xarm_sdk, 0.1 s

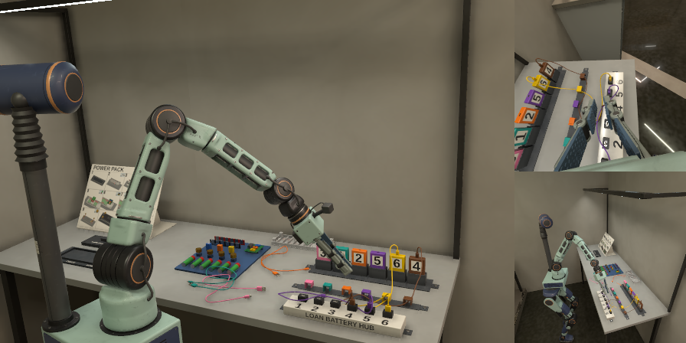R 527 -312 1012, 33 -52 -79, -85 -53 -2, 18. Base. Camera -613 -987 1644, 74 63 -26, 64 -77 -6
arm.set_servo_cartesian([527.3, -312.1, 1012.1, -178.8, -38.0, -59.1])
arm.set_gripper_position(112)
base.move(0.0, 0.0, 0.0)

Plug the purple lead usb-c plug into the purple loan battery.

arm.set_servo_cartesian([528.2, -300.5, 1017.8, -178.6, -39.2, -46.9])
arm.set_gripper_position(116)
base.move(0.0, -0.1, 0.0)
